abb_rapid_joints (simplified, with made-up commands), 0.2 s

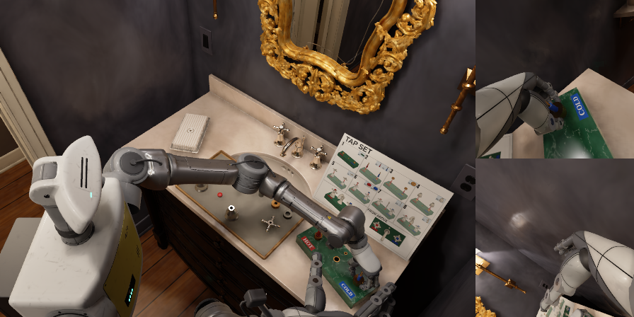R joints 60 33 -2 139 36 -101 122, 584 -147 687, 50 86 -13, 86 -51 -3, 104, tips 9 -10 133, 25 112 135, 7 113 135, -11 113 131. L joints 59 31 -61 62 77 -46 -16, 793 131 72, -1 1 -100, -64 77 1, 31, tips 15 -27 134, 27 -74 136, 7 -75 135, -11 -47 60. Torso joints 919. Base. Camera 401 -435 1288, -1 67 -74, 100 0 -1
T_ROB_R: MoveAbsJ [60.2,32.9,-2.0,139.1,36.2,-100.9,121.8], v10, fine, tool0;
T_ROB_R: g_MoveTo 103.7;
T_ROB_R: Set_thumb [8.8,-10.0,133.1];
T_ROB_R: Set_index [24.9,112.3,134.9];
T_ROB_R: Set_middle [6.5,112.7,135.3];
T_ROB_R: Set_ring [-11.4,113.1,131.3];
T_ROB_L: MoveAbsJ [59.4,31.4,-60.8,62.4,77.0,-46.2,-15.9], v10, fine, tool0;
T_ROB_L: g_MoveTo 30.8;
T_ROB_L: Set_thumb [14.8,-27.2,133.8];
T_ROB_L: Set_index [27.0,-73.8,135.6];
T_ROB_L: Set_middle [6.8,-74.6,135.3];
T_ROB_L: Set_ring [-10.8,-47.0,60.1];
Set_torso [919.5];
Set_base [0.0,0.0,0.0];

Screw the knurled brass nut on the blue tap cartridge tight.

T_ROB_R: MoveAbsJ [60.2,32.9,-1.9,139.2,36.2,-101.0,121.8], v10, fine, tool0;
T_ROB_L: MoveAbsJ [53.1,30.6,-57.2,70.7,47.8,-48.9,22.0], v200, fine, tool0;
T_ROB_L: g_MoveTo 33.2;
T_ROB_L: Set_thumb [14.8,-25.2,133.8];
T_ROB_L: Set_index [26.0,-74.8,135.6];
T_ROB_L: Set_middle [6.8,-77.6,135.3];
T_ROB_L: Set_ring [-10.8,-46.5,60.2];
Set_base [-0.3,0.0,0.0];
